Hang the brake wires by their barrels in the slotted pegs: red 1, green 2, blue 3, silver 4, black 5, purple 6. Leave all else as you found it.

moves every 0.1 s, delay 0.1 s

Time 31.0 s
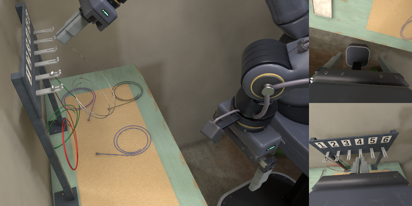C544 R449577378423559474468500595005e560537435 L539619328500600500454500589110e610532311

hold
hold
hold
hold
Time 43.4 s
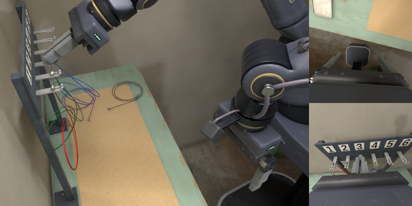C544 R445580365419551473468500595005e555539428 L539619328500600500454500589110e610532311

hold
hold
hold
R502499500500500500512
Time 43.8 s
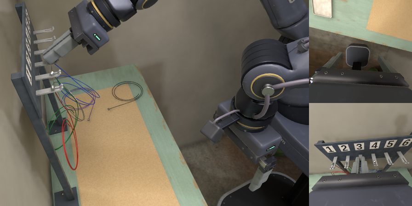C544 R445580365419551473468500595005e555539428 L539619328500600500454500589110e610532311

hold
hold
R501499499
hold
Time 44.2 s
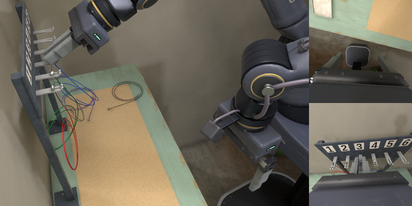C544 R445580365419551473468500595017e555539428 L539619328500600500454500589110e610532311

hold
hold
hold
R502499500
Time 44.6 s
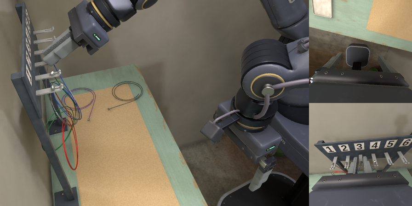C544 R445580365419551473468500595017e555539428 L539619328500600500454500589110e610532311

hold
hold
hold
hold
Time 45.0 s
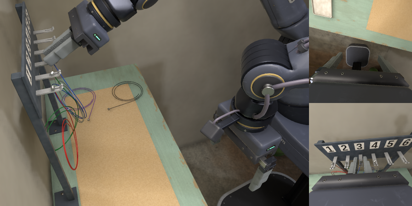C544 R445580365419551473468500595017e555539428 L539619328500600500454500589110e610532311

R510494504501498499500
R519491509501496497500
R526498517502492494500
R527511522504488491500
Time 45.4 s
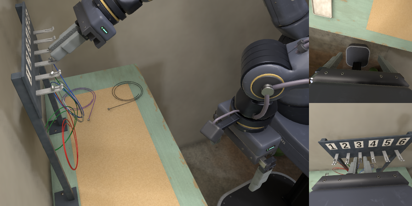C544 R451579368423555469463500593017e559537433 L539619328500600500454500589110e610532311

R523523523506486489500
R517529521506485489500
R513535519506484489500e489517523
R509537519507485490500e484521521
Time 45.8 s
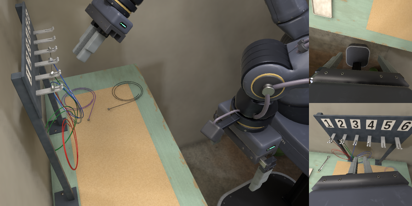C544 R458590377440569460444500583017e560540443 L539619328500600500454500589110e610532311

R505540518508485491500
R502541517508485491500
R499543517508485491500
R497546517509485491500
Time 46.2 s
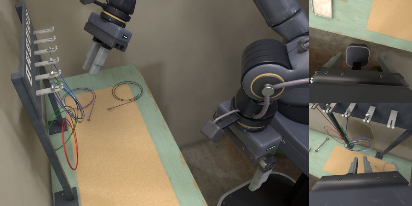C544 R459608385459580457428500569017e551551449 L539619328500600500454500589110e610532311

R495547517510486493500
R494546516510486494500
R494547518511486494500
R494546518511486494500
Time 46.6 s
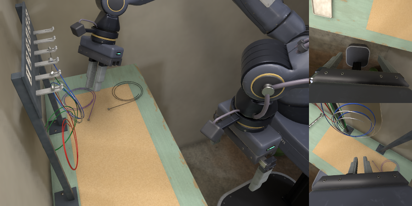C544 R456628392477589462415500552017e540563448 L539619328500600500454500589110e610532311

R495546519511486494500e477534492
R496544519511486495500
R495543518511486496500
R493540515512485497500
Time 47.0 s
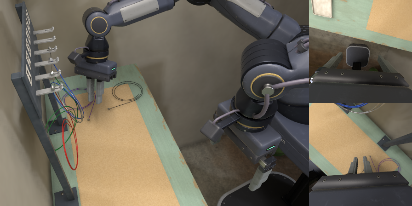C544 R454647400491596473406501533017e531576444 L539619328500600500454500589110e610532311

R490536510512485498500
R487530505512486498500
R486523500510488499500
R487515496508491500500
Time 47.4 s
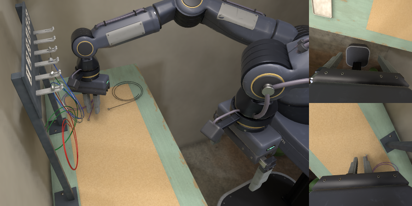C544 R448661403499599488401501513017e524588432 L539619328500600500454500589110e610532311

R491507496505495500500
R495503497503497500500
R498500499
R499499499
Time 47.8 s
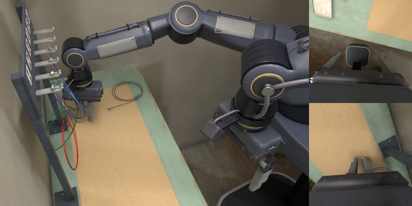C544 R445664402500600493400500507017e521593425 L539619328500600500454500589110e610532311

hold
hold
hold
R500504500500499500500
R499509500
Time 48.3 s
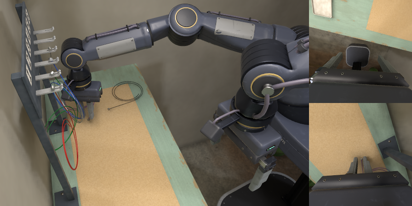C544 R445664402500600493400500507017e521595424 L539619328500600500454500589110e610532311

R500511499
R501508500
R502506500501499501500
R501503500
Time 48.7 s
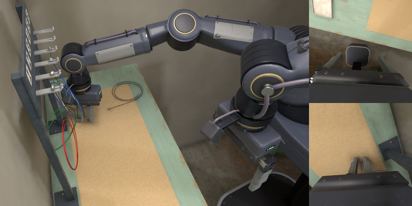C544 R444668402500600493400500506017e520597423 L539619328500600500454500589110e610532311

hold
hold
R502499499
hold
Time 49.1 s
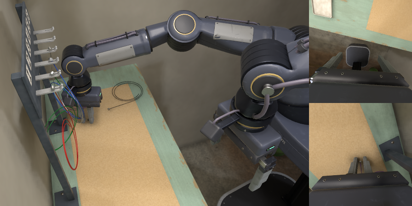C544 R444669402500600493400500506017e520598422 L539619328500600500454500589110e610532311

hold
hold
hold
R502499500500500500483
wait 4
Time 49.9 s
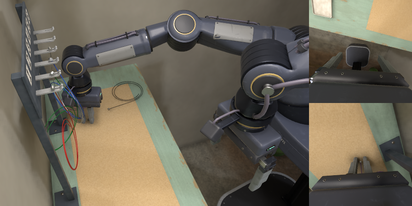C544 R444669402500600493400500506010e520598423 L539619328500600500454500589110e610532311

R501498500
hold
hold
R503494501498500500500
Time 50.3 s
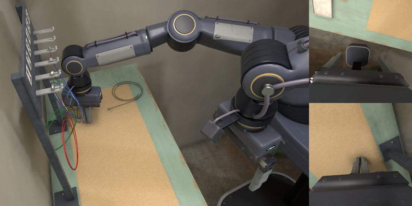C544 R444669402500600493400500506005e520598422 L539619328500600500454500589110e610532311

R503485505495499500500
R504477512490499501500
R506473518485498501500
R507470521481498501500
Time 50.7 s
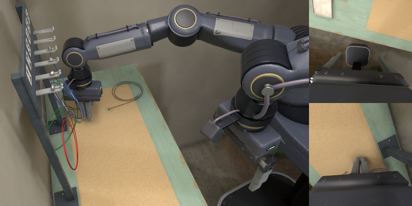C544 R445663405499599484400500505005e523593432 L539619328500600500454500589110e610532311

R507468518480500500500
R506463512481503500500
R505453504481506501500e511492526
R505447495484509501500
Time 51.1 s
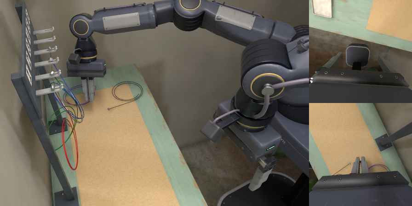C544 R447651412498592460400500505005e526590442 L539619328500600500454500589110e610532311

R504443488488512501500
R503443482492514501500
R502444479493515502500
R502445479494517502500
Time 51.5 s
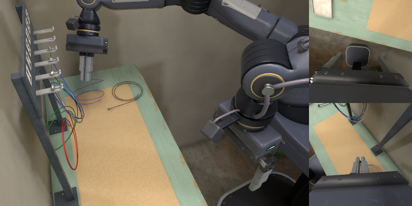C544 R448625407486582445403500524005e535577451 L539619328500600500454500589110e610532311

R502444480495518502500
R503446481495519502500e518468501
R503450484495519503500e519470501
R504457491495519503500
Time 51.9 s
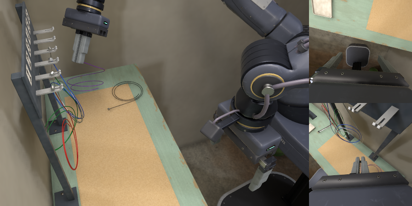C544 R448603399469577445413500549005e543563452 L539619328500600500454500589110e610532311

R504462497494519504500
R504469502494518505500
R504474506494517506500
R502478508494518506500
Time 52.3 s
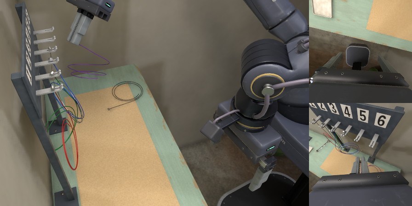C544 R449589398450570450429500571005e554551453 L539619328500600500454500589110e610532311

R500481508494518507500
R497483506495518508500
R493486504496517508500
R490487500496516507500
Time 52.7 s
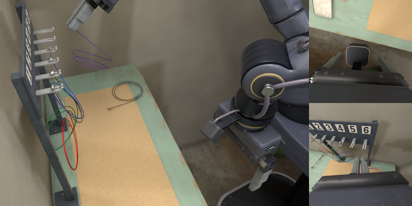C544 R448582401431561460450500586005e563543450 L539619328500600500454500589110e610532311

R489489497497514506500
R491491495498510505500
R494493495499506503500
R497495497500504502500
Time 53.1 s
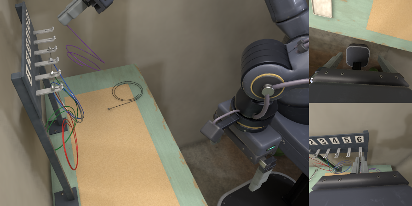C544 R443578400421554471466500594005e563539444 L539619328500600500454500589110e610532311

hold
hold
hold
hold
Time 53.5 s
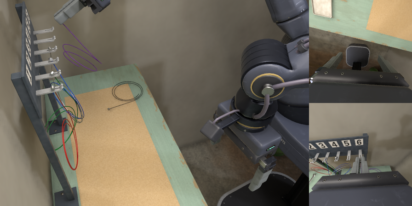C544 R442577400419553473468500595005e563539443 L539619328500600500454500589110e610532311

R501499499
hold
hold
hold
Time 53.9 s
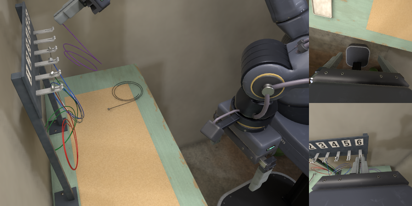C544 R442577399420553473468500595005e562539443 L539619328500600500454500589110e610532311

R496501498
R491503496
R489504495
R492501496
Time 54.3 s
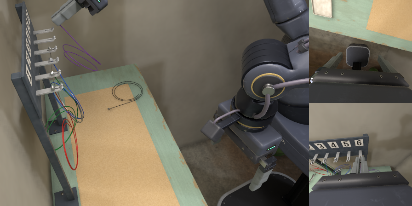C544 R439579399420553473468500595005e559541443 L539619328500600500454500589110e610532311

R494499496
R494500497
R494501497
R496502497
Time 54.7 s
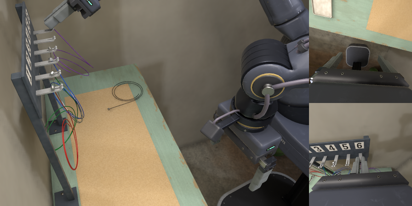C544 R436579397420553473468500595005e556543441 L539619328500600500454500589110e610532311

R498502498
R499501499
hold
hold
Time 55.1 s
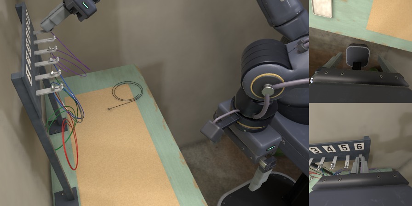C544 R434580397419553473468500595005e554544441 L539619328500600500454500589110e610532311

hold
hold
hold
R502499499500500500512
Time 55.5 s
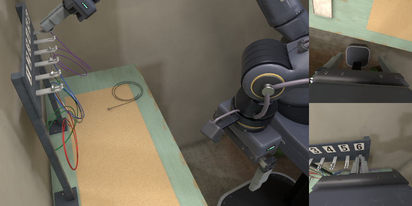C544 R434580397419553473468500595005e554544441 L539619328500600500454500589110e610532311

hold
hold
hold
hold
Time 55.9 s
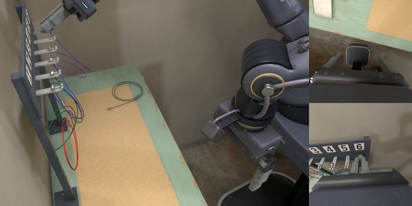C544 R434580397420553473468500595017e554544441 L539619328500600500454500589110e610532311

hold
hold
hold
hold
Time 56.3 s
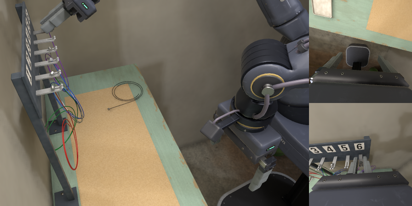C544 R434580397420553473468500595017e554544441 L539619328500600500454500589110e610532311

hold
R510494504500500499500
R520492509501500496500
R530504515503499491500
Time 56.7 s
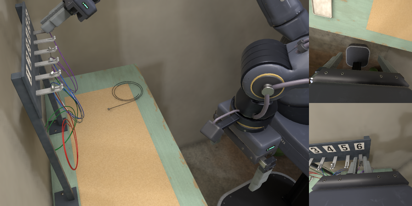C544 R436579398420554473468500595017e558542442 L539619328500600500454500589110e610532311

R534523518506498486500e512497512
R529539518507497483500e503503510
R523548516507497482500e493508506
R517555511507497482500
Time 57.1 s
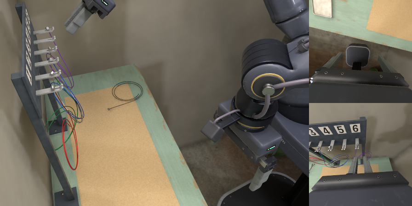C544 R448590405434571476465500594017e560542446 L539619328500600500454500589110e610532311

R512555509507498483500
R509556507507498484500
R507556506506498484500
R506556506507498485500
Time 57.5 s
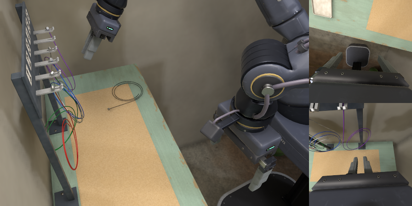C544 R453614409454587481462500592017e551549446 L539619328500600500454500589110e610532311

R506556506507498485500
R507555507507498485500e471530494
R509555507507498485500e471533493
R509556509508498484500e472535490
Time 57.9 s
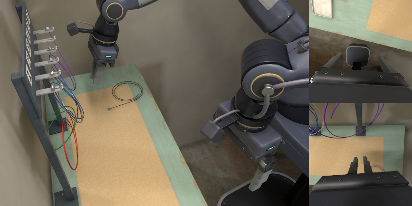C544 R455638411475596488459500591017e539561443 L539619328500600500454500589110e610532311

R509552508508498485500e473536487
R508544506507498488500
R506533505505499491500
R504519503503499494500
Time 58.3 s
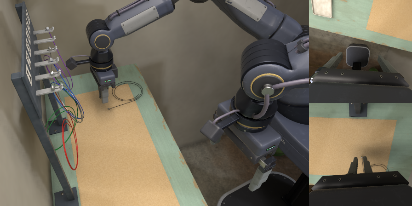C544 R458659414495600498456500590017e530574439 L539619328500600500454500589110e610532311

R503511502
R502505501501500499500
hold
hold
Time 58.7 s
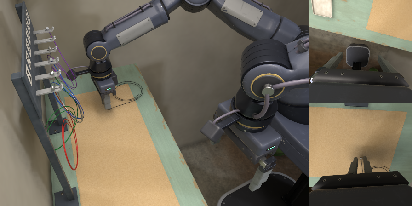C544 R459664415500600500456500590017e529576437 L539619328500600500454500589110e610532311

hold
hold
hold
R501504500500498500500
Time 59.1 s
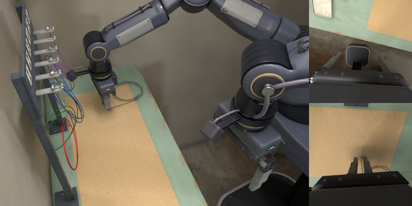C544 R459664415500600500456500590017e529576437 L539619328500600500454500589110e610532311

R501509500
R501511500500498500500
R501508500
R501505500
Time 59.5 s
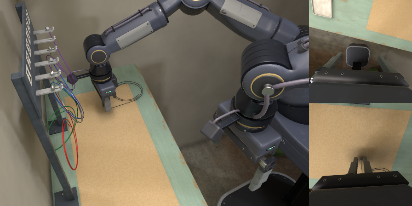C544 R458668415500600500454500589017e528579437 L539619328500600500454500589110e610532311

R501503500
hold
hold
R501499499
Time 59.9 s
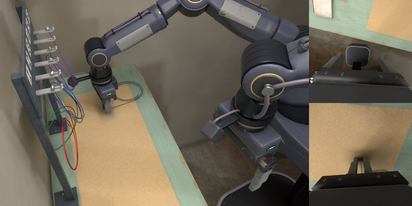C544 R458669415500600500454500589017e528579437 L539619328500600500454500589110e610532311

hold
hold
hold
R502499500500500500483
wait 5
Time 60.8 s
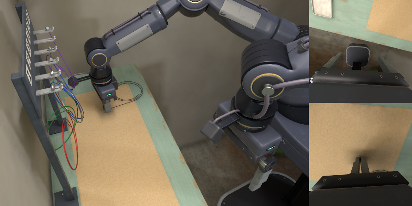C544 R458669415500600500454500589005e528579437 L539619328500600500454500589110e610532311

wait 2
R501492500
R501482500499500502500
R501467499498501505500
R501453500496501508500
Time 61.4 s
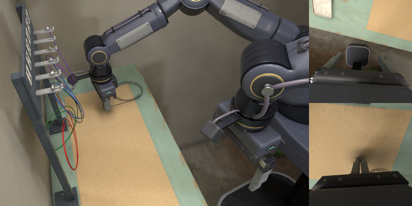C544 R458665415498600499454500589005e530574439 L539619328500600500454500589110e610532311

R501445499494501510500
R500442497493502512500e527466516
R499443493493502513500e527469514
R497442489493502515500e527470510
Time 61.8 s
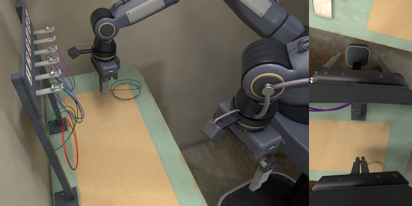C544 R458643415482598491456500590005e541560445 L539619328500600500454500589110e610532311

R497442485493502515500
R496444482492503515500
R496445480493503514500
R496446478493503514500
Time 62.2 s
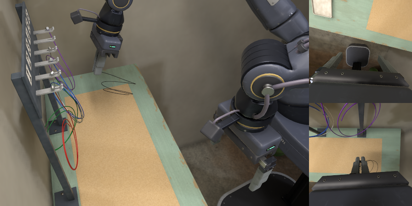C544 R456619408461591483460500591005e552548445 L539619328500600500454500589110e610532311

R496445477493503515500
R497445479494503515500
R495444478494503516500
R492445477493503517500
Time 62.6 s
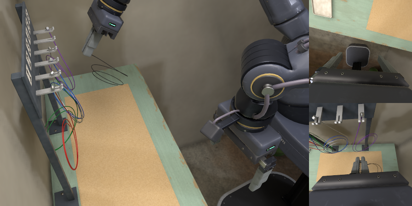C544 R454596399442578477464500593005e561540442 L539619328500600500454500589110e610532311

R489454478494503515500
R486465480495502513500e499499495
R487478483496502510500
R490488489497501507500
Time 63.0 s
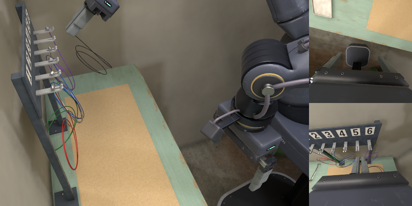C544 R448579391427563474467500594005e561538440 L539619328500600500454500589110e610532311

R494493494499501505500
hold
R501499499
hold
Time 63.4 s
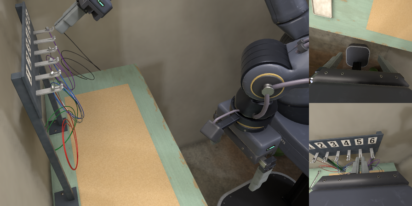C544 R445577389423559474468500595005e561538439 L539619328500600500454500589110e610532311

hold
hold
hold
hold
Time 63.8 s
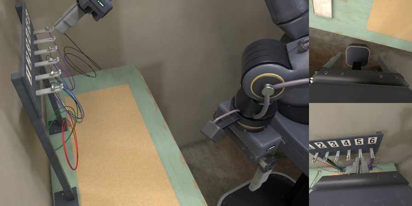C544 R445577389423559474468500595005e561538439 L539619328500600500454500589110e610532311

hold
hold
R497501498
R492504496
